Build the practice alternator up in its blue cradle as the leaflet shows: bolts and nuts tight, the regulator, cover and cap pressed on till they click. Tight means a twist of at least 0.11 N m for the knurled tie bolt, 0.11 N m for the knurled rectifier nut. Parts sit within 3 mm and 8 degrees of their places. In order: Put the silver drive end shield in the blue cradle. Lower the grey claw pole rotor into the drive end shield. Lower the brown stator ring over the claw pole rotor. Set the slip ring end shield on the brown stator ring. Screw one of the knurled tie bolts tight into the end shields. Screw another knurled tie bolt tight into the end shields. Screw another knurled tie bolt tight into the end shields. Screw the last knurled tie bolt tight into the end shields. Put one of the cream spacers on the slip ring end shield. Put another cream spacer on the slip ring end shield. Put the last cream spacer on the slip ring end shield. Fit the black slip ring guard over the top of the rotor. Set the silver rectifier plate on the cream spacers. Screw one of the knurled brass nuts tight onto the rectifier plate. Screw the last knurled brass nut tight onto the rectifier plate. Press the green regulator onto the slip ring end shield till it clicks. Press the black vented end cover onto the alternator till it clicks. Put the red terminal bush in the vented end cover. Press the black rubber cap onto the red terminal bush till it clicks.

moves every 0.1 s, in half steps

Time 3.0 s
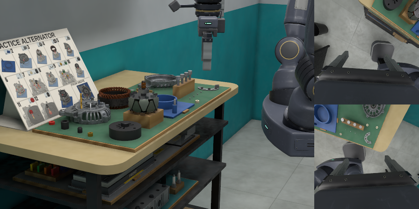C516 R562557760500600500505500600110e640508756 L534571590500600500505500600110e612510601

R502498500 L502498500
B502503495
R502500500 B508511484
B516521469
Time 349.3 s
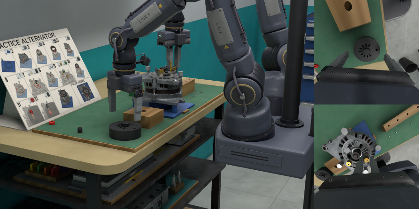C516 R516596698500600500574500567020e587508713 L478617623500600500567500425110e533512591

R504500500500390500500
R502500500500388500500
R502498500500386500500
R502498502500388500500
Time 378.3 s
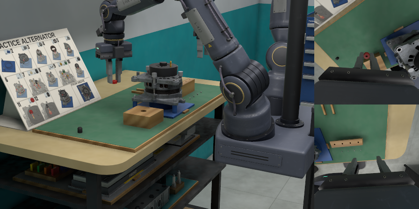C516 R547597758499600500546500589060e614508728 L469601671499600500587501549019e520516617

L597452541
L595454539
L597454539
L597454541
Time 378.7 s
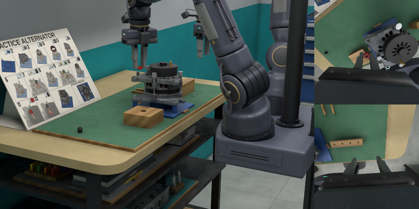C516 R547597758499600500546500589060e614508728 L490591680499600500587501549019e529511616

L597458539
L593464537
L584472532
L561494523
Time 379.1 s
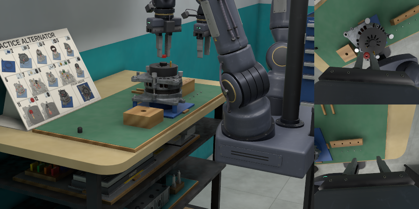C516 R547597758499600500546500589060e614508728 L509584688499600500587501549019e535509616

L534516512
L513516505
hold
hold
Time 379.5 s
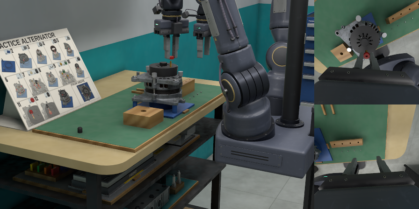C516 R547597758499600500546500589060e614508728 L514586690500600500587500549019e536509618

L502500498
hold
L500504498
L500508498
L500506498
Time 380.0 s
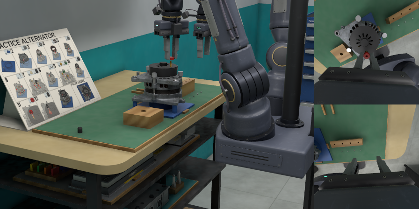C516 R547597758499600500546500589060e614508728 L514587690500600500587500549019e536509618

L500502498
L500502498
L502504498
L502504498
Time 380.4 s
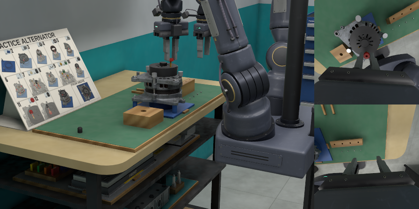C516 R547597758499600500546500589060e614508728 L513588690500600500587500549019e536509618

L502504498
L502498498
hold
hold
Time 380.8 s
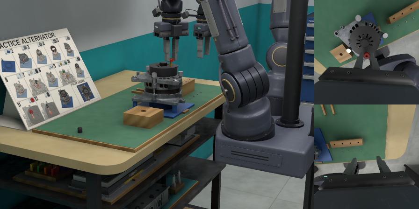C516 R547597758499600500546500589060e614508728 L513588690500600500587500549019e536509618

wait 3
L502500498
L502502498
hold
L504502498
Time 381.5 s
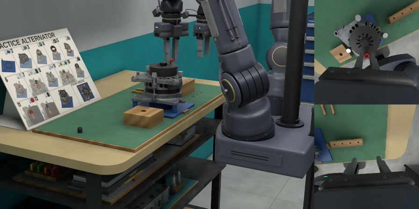C516 R547597758499600500546500589060e614508728 L514588690500600500587500549019e536509618

L502502500
hold
L500502502
hold
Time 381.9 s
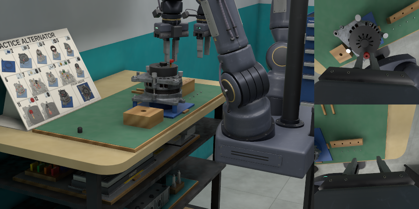C516 R547597758499600500546500589060e614508728 L513589690500600499587501549019e535509618

L500502500
hold
L498500498
L500500498
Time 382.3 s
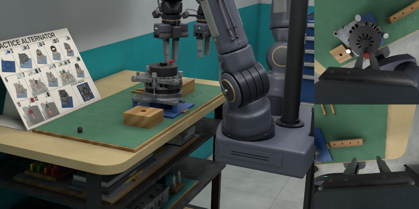C516 R547597758499600500546500589060e614508728 L513589690500600500587500549019e535509618

L502500496
hold
L504502498
L502502500
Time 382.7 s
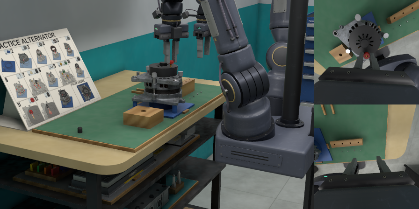C516 R547597758499600500546500589060e614508728 L514590690500600500587500549019e535509618

L500502500
hold
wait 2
L502500500
L502506500
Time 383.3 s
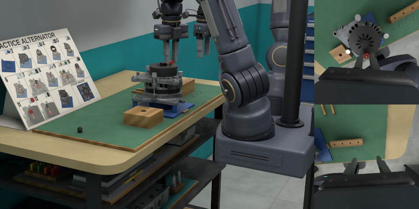C516 R547597758499600500546500589060e614508728 L513590690500600500587500549019e535509619

L502510500
L502510500
L502510500
L502512500
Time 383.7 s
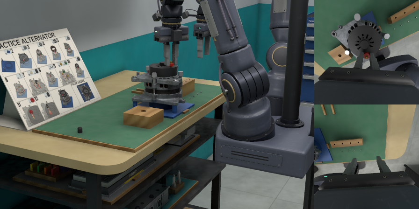C516 R547597758499600500546500589060e614508728 L514592690500600500587500549019e535509619

L502510500
hold
L502498500
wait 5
L502500500500500500514
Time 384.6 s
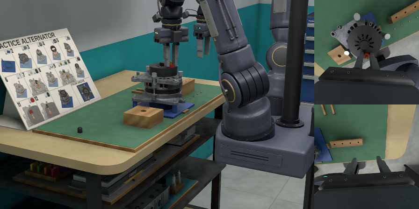C516 R547597758499600500546500589060e614508728 L514593690500600500587500549019e535509619

L502500500500500500507
hold
hold
hold
hold
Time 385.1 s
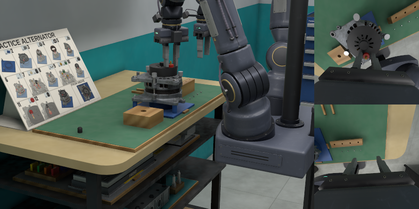C516 R547597758499600500546500589060e614508728 L514593691500600500587500549026e535509620

L500486496
L497464494
L482456482500500500503
L457466461
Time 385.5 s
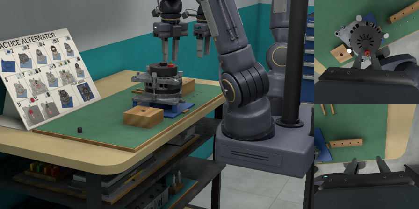C516 R547597758499600500546500589060e614508728 L512587689500600500587500549026e535509617

L437490441
L428514436
L428530436
L428536434
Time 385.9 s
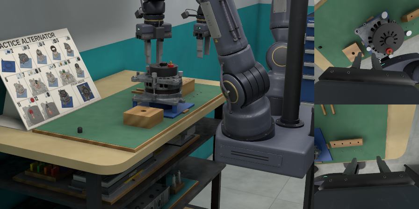C516 R547597758499600500546500589060e614508728 L497589676500600500587500549029e534509611

L428538436
L428538436
L428540436
L426540434
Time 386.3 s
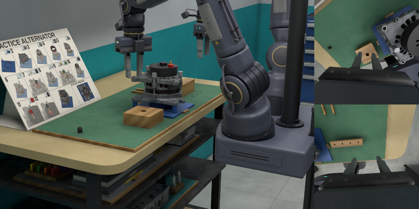C516 R547597758499600500546500589060e614508728 L481598663500600499587500549029e529511608

L430538438
L428538436
L428538438
L430536438
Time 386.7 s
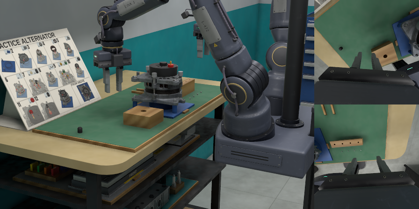C516 R547597758499600500546500589060e614508728 L465606649500600500587500549029e522515607

L428538436
L428538434
L432538438
L439540445
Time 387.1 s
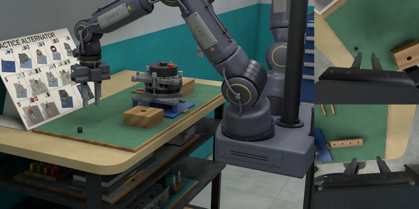C516 R547597758499600500546500589060e614508728 L450615636500600500587500549029e513521606

L455538459
L475536479
L491526491
hold
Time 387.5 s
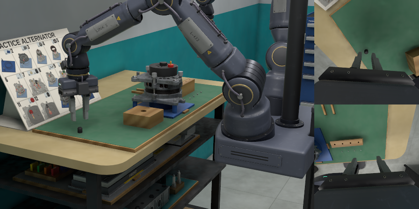C516 R547597758499600500546500589060e614508728 L443623630500600500587500549029e507526606

hold
L502498500
hold
L502508500
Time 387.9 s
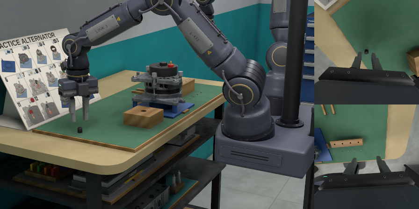C516 R547597758499600500546500589060e614508728 L443623630500600499587500549029e507526606

L504522498
L504530496
L502528496
L502522498
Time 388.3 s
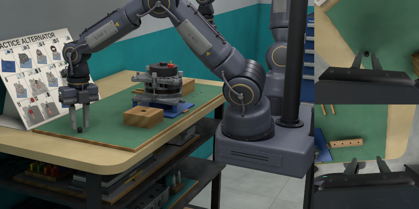C516 R547597758499600500546500589060e614508728 L443629629500600499587500549029e505528606

L504518500
L502510500
hold
hold
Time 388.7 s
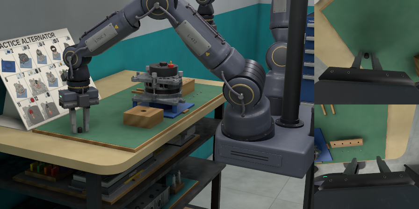C516 R547597758499600500546500589060e614508728 L443631629500600499587500549029e504529607

L502498500502500500471
hold
hold
hold
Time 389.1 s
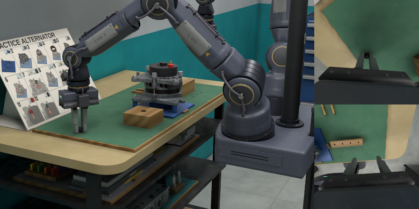C516 R547597758499600500546500589060e614508728 L443631629500600500587500549014e504529606

hold
hold
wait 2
L506478503
L515454510
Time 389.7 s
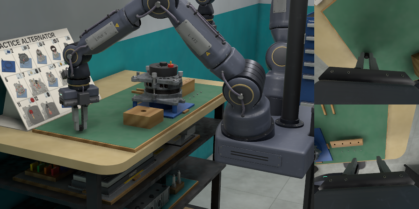C516 R547597758499600500546500589060e614508728 L444628630500600500587500549014e505528606

L538446530
L558448549
L569452558
L572452560
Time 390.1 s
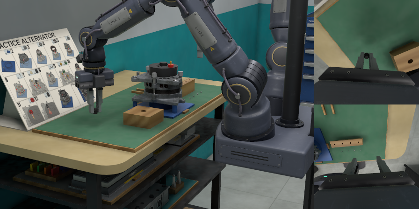C516 R547597758500600500546500589060e614508728 L456618640500600500587500549014e514520607

L574452560
L574452560
L574454562500500500500
L574454562
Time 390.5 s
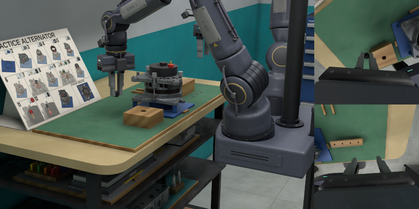C516 R547597758499600500546500589060e614508728 L471608654499600500587501549014e524514608

L572454560
L574452560
L574452560
L572452560
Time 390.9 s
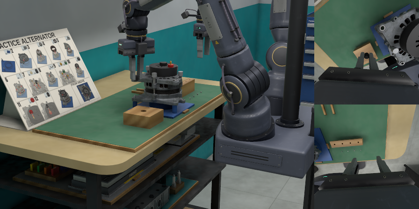C516 R547597758499600500546500589060e614508728 L487598667499600500587501549014e530511608

L572454560
L572454560
L572454560
L574456560
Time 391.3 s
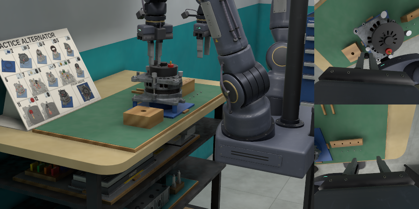C516 R547597758499600500546500589060e614508728 L502588680499600500587501549014e534509611

L571464558
L560476549
L542496533
L524514517
